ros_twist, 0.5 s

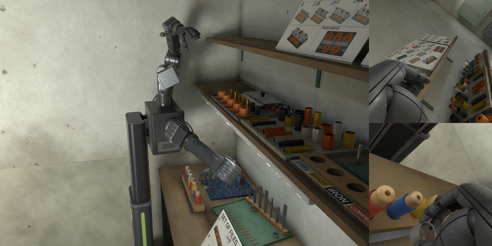R 252 -93 930, 7 14 -99, -67 74 6, 20, tips 12 20 105, 21 52 106, 5 54 105, -9 35 47, -18 35 43. L 180 -84 1701, 30 -53 -80, -18 79 -59, 81, tips 13 10 103, 18 -89 104, 3 -90 105, -11 -90 102, -24 -88 86. Base. Camera -227 -1563 1816, 23 92 -32, 97 -25 -2

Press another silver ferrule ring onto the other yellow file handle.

right_twist: {linear: {x: -0.071, y: 0.103, z: 0.013}, angular: {x: -0.08, y: -0.07, z: 0.24}}
right_gripper: {position: 0.005}
right_thumb: {thumb_x: 0.000, thumb_y: 0.000, thumb_z: 0.000}
right_index: {index_x: 0.000, index_y: 0.000, index_z: 0.000}
right_middle: {middle_x: 0.000, middle_y: 0.000, middle_z: 0.000}
right_ring: {ring_x: 0.000, ring_y: 0.000, ring_z: 0.000}
right_little: {little_x: 0.000, little_y: 0.000, little_z: 0.000}
left_twist: {linear: {x: 0.000, y: 0.003, z: 0.000}, angular: {x: 0.00, y: 0.00, z: 0.00}}
left_gripper: {position: 0.081}
left_thumb: {thumb_x: 0.000, thumb_y: 0.000, thumb_z: 0.000}
left_index: {index_x: 0.000, index_y: 0.000, index_z: 0.000}
left_middle: {middle_x: 0.000, middle_y: 0.000, middle_z: 0.000}
left_ring: {ring_x: 0.000, ring_y: 0.000, ring_z: 0.000}
left_little: {little_x: 0.000, little_y: 0.000, little_z: 0.000}
cmd_vel: {linear: {x: 0.000, y: 0.000}, angular: {z: 0.000}}
